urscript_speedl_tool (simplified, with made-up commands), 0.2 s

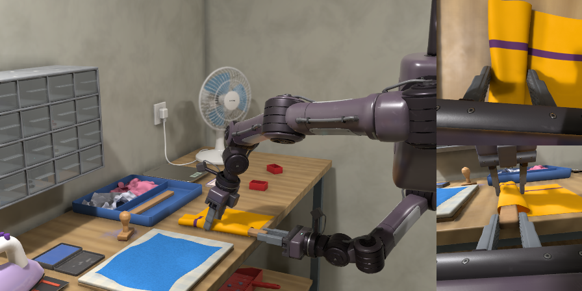R 123 573 1290, -88 0 47, 47 0 88, 27. L -21 567 1370, -31 94 16, 46 0 89, 51. Base. Camera 1405, 0 24 97, 100 1 0

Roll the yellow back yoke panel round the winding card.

right: speedl(in_tool([0.002, -0.004, 0.001, 0.02, 0.00, 0.00]), a=5)
right: rq_move(207)
left: speedl(in_tool([0.003, -0.006, 0.001, -0.02, -0.02, 0.00]), a=5)
left: rq_move(139)
set_base([0.000, 0.000, 0.00])
